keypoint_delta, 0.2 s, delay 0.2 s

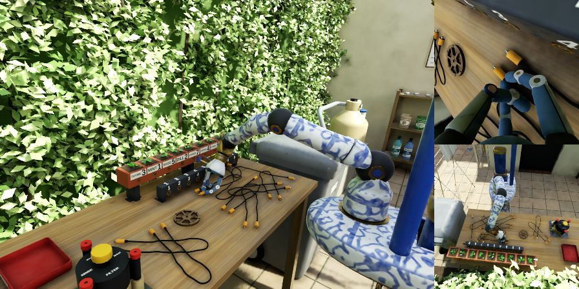R -28 586 1074, -40 81 -43, 56 59 58, 15, tips 0 29 102, 8 1 142, -9 1 143. Base. Camera 602, 1 32 95, 100 -4 0

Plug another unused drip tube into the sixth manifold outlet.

R528453507483508538472490514i488499493m512500494 B500500500
